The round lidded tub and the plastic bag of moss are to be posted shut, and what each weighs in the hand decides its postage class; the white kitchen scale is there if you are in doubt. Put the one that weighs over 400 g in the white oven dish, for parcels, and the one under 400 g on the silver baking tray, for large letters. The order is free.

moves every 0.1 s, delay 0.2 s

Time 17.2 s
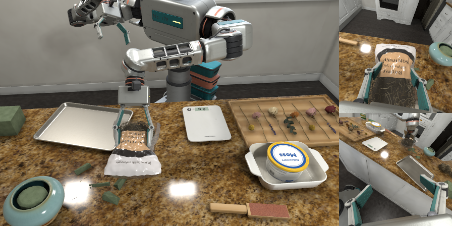C538 R435623544525562426432457441144e363626640 L467647401498569428400500503087e551597469

L450501547500506500490e465485513
L451502547500507500490e465493512
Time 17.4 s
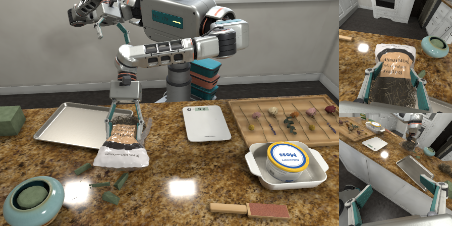C538 R435623544525562426432457441144e363626640 L458647409496569428400500507085e545595471

L450501547501507501490e465495513
L450502547501507500490
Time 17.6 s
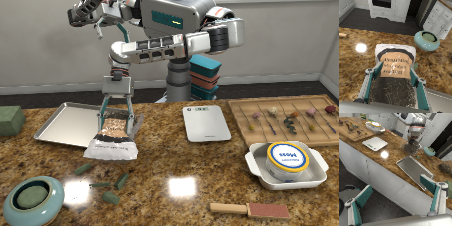C538 R434623544525562426432457441144e363626639 L449648417493569428401501510084e539592473

L449502547501507500490
L450501546500507500500
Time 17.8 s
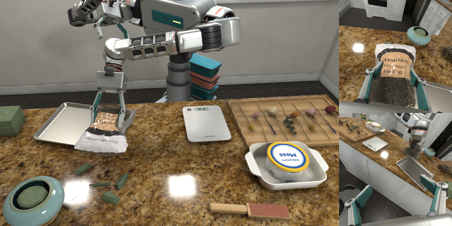C538 R435623544525562426432457441144e363625640 L441648426490569429401500514083e533591475

L452503547500507501500
L454506544500506501500
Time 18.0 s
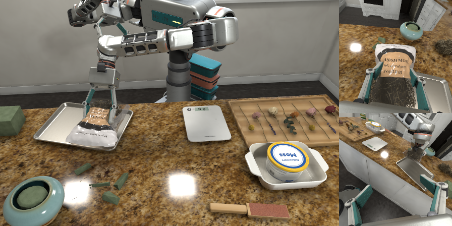C538 R434623544525562426432457441144e363626640 L432648434487570430402501518083e526591478

L459515538500506500500
L467523531500505500500e470506518
